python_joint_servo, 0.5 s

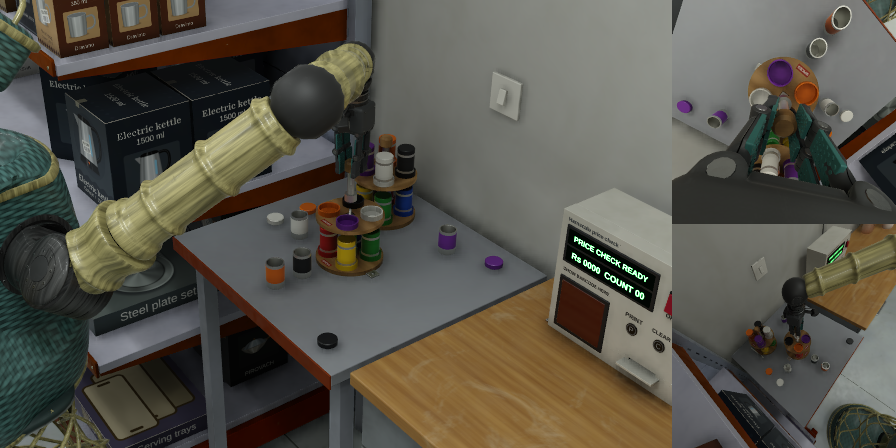R joints 141 35 39 98 -51 -73 -153, 753 -235 235, 0 1 -100, -20 98 1, 25. Torso joints 564. Base. Camera -626 -1546 1223, 61 60 -51, 70 -71 1
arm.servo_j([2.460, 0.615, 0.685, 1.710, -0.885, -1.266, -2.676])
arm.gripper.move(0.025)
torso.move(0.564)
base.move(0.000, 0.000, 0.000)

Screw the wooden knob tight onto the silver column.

arm.servo_j([2.444, 0.619, 0.669, 1.735, -0.904, -1.228, -2.665])
arm.gripper.move(0.000)
